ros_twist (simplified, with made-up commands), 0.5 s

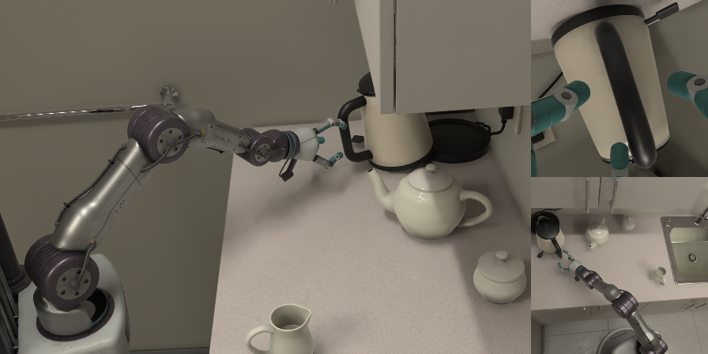R 665 236 105, 87 34 -36, -1 74 67, 64, tips 0 -30 123, 37 22 123, -38 22 123. Camera 206 -1058 913, 19 82 -54, 96 -28 -9

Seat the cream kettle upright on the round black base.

twist: {linear: {x: 0.012, y: 0.005, z: -0.033}, angular: {x: 0.42, y: 0.31, z: -0.21}}
gripper: {position: 0.065}
thumb: {thumb_x: 0.000, thumb_y: 0.000, thumb_z: 0.000}
index: {index_x: 0.000, index_y: 0.000, index_z: 0.000}
middle: {middle_x: 0.000, middle_y: 0.000, middle_z: 0.000}
